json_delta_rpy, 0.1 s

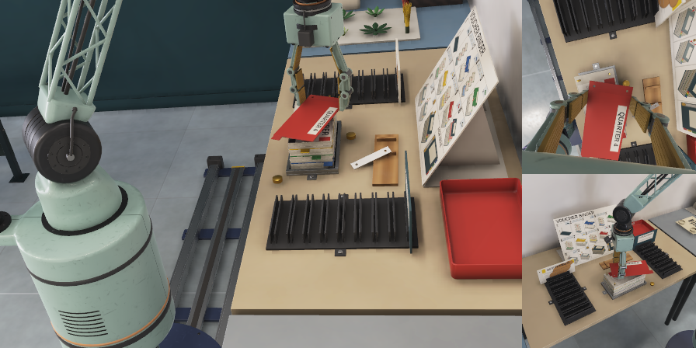R 398 -519 130, 0 -1 -100, -34 -94 1, 104. Camera -1107 -678 942, 81 19 -56, 13 -98 -13

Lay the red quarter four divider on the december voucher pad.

{"arm": {"position": {"x": 0.7, "y": 5.2, "z": -0.5}, "rotation": {"roll": -0.1, "pitch": -0.2, "yaw": 4.4}, "grip": 0.52}}
